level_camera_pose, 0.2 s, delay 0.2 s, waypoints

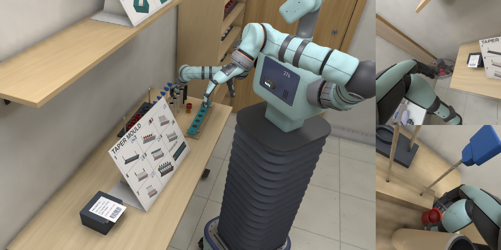R -19 1035 1589, 14 98 -13, -72 19 67, 29, tips 12 16 105, 18 58 106, 3 57 106. L 118 515 801, 0 100 0, 86 0 51, 81, tips 13 10 103, 18 -89 104, 3 -90 105. Base. Camera 1067, 3 61 79, 100 -5 0
R495759647514598487428519567029t500500500i500500500m500500500 L529629450500600500586500551081t500500500i500500500m500500500 B500500500

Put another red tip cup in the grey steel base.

R495752647513598487428519567013t501514497i500492498m500499498
